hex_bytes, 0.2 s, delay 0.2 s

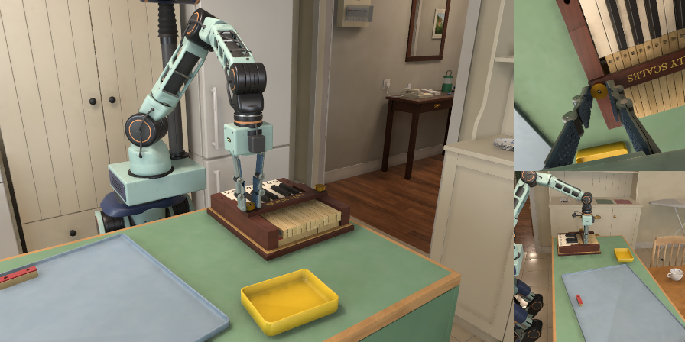R -19 366 859, 0 100 1, 88 -1 47, 27. Base. Camera 472, 0 32 95, 100 0 0

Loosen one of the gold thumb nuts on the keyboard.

80080080080B80B24FDFE800800800
